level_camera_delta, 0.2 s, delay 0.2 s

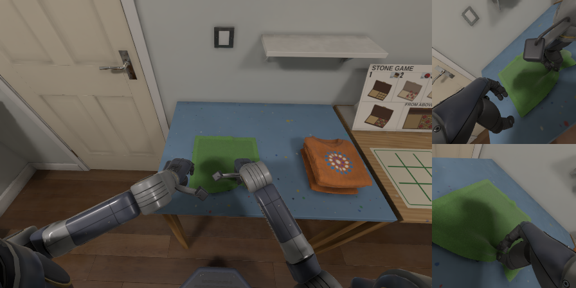R 88 641 363, 0 100 -1, -2 1 100, 2, tips 15 33 125, 23 49 125, 7 50 125, -10 40 60, -21 39 55. L -98 560 311, 3 99 14, -17 14 -98, 44, tips 15 -17 124, 24 -76 125, 7 -76 125, -10 -40 66, -22 -40 59. Base. Camera 1460, 0 76 64, 100 0 0

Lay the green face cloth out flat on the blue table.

R499476506488501499498t502523492i497490496m499493496r500501497l500501497 L500500500500500500501t500501500i500499500m500500500r500500500l500500500 B500500500
